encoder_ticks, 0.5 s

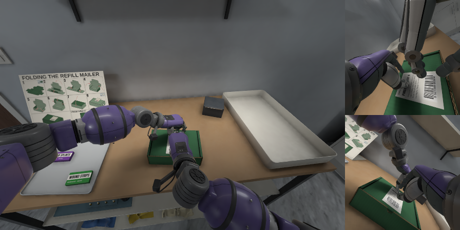R joints 28 25 -61 124 -33 -73 63, 416 -4 136, 55 6 -84, 83 10 55, 14, tips 15 32 125, 21 62 125, 4 61 126, -13 62 121. L joints 75 29 -88 81 87 -26 -21, 511 -31 91, 11 -24 -97, -44 86 -26, 13, tips 17 -26 124, 15 -66 125, 6 -43 74, -10 -40 66. Torso joints 528. Base. Head 0 42. Camera 99 0 581, 74 0 -67, 0 -100 0
2364,2333,1357,3457,1676,1222,2760,14,15,32,125,21,62,125,4,61,126,-13,62,121,2899,2381,1046,2970,3041,1753,1805,13,17,-26,124,15,-66,125,6,-43,74,-10,-40,66,528,0,0,2048,2048,2526

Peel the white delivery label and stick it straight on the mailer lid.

2364,2332,1357,3460,1674,1221,2760,26,15,26,125,21,68,125,4,67,126,-13,68,121,2922,2433,1022,3057,2983,1765,1883,22,4,-18,124,15,-67,125,6,-43,74,-10,-40,66,527,0,0,2048,2048,2526
